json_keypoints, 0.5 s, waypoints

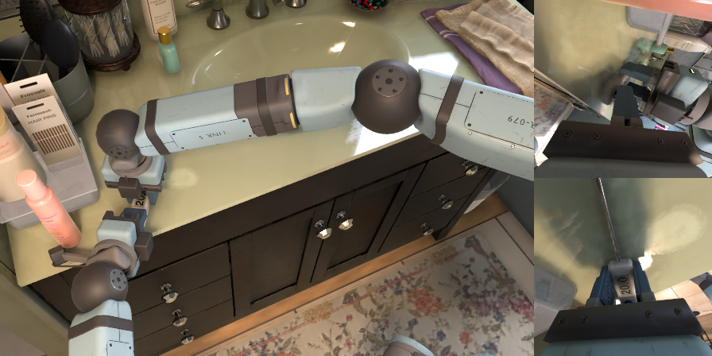R 794 -34 950, 0 0 -100, -88 -48 0, 30. L 765 18 967, 44 -80 -42, 20 -37 91, 0. Camera 374 237 1709, 27 -47 -84, -84 -54 3
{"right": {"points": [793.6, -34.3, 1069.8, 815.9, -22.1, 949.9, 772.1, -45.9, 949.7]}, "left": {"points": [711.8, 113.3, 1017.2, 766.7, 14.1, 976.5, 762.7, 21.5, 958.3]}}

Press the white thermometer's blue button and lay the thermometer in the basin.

{"right": {"points": [793.7, -34.1, 1070.1, 812.3, -23.9, 950.1, 775.4, -44.0, 950.0]}, "left": {"points": [711.8, 113.0, 1002.9, 766.4, 14.0, 961.5, 762.4, 21.4, 943.3]}}
